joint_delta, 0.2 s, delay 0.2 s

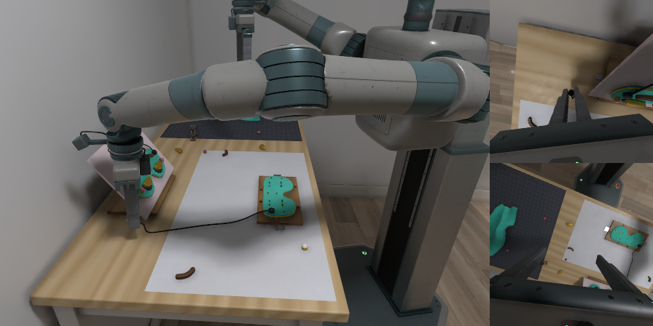R joints 121 49 -92 119 -62 98 -108, 469 -233 295, 0 0 -100, 0 100 0, 128. L joints 101 20 -119 61 -71 71 43, 785 196 54, 6 1 -100, 13 -99 0, 15. Torso joints 620. Base. Camera 621 823 516, -13 -88 -47, -99 15 0

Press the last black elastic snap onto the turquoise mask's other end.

R499500499500499499500500 L545612519770449476195485 T501
